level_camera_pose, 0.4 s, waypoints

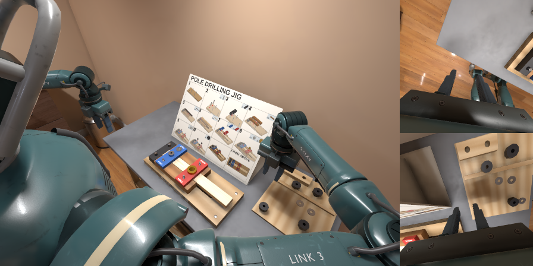R 222 515 380, 0 100 0, 73 0 -68, 30. L -390 475 587, -1 100 0, 88 0 -47, 47. Base. Camera 618, -2 66 75, 100 2 0
R555629345500600500573500432030 L402619397499600500588500453047 B500500500

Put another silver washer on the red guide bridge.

R576632335500600500573500432030
